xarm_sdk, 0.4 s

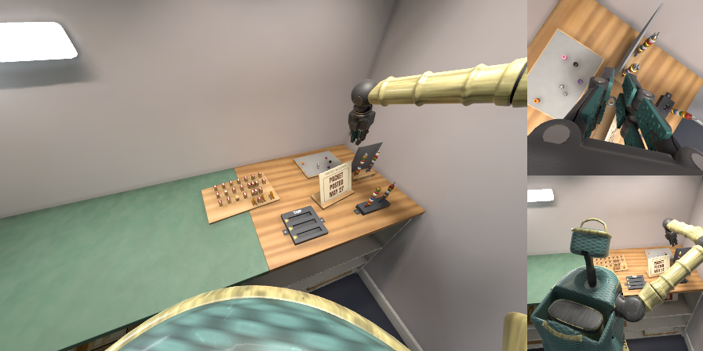R 884 -315 252, 29 -29 -91, -71 -70 0, 15. Base. Camera 133 11 669, 73 10 -68, 14 -99 0
arm.set_servo_cartesian([883.8, -315.3, 252.2, -179.8, -24.3, -45.5])
arm.set_gripper_position(114)
base.move(0.0, 0.0, 0.0)

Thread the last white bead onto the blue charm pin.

arm.set_servo_cartesian([830.5, -367.9, 255.5, -179.8, -24.1, -28.6])
arm.set_gripper_position(94)
base.move(-0.1, 0.0, 0.0)
